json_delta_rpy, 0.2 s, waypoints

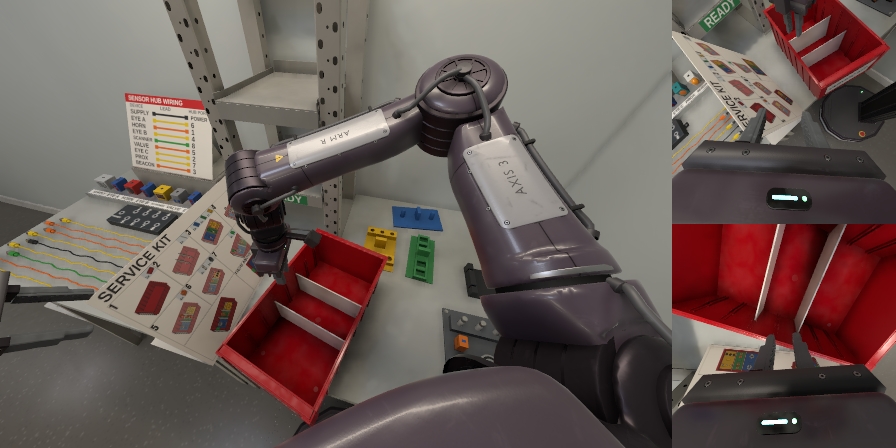R 455 -39 175, 0 0 -100, -88 48 0, 25. L 422 260 308, 22 -60 -77, -97 -7 -23, 50. Base. Head -24 45. Camera 129 -32 647, 64 -29 -71, -41 -91 0

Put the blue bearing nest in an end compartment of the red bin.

{"right": {"position": {"x": 0.1, "y": 0.8, "z": 0.0}}, "left": {"position": {"x": 0.2, "y": 0.8, "z": -0.2}}, "base": {"forward": 0.0, "left": 0.4, "turn_left": 0.0}, "head": {"pan": 0.1, "tilt": 0.0}}
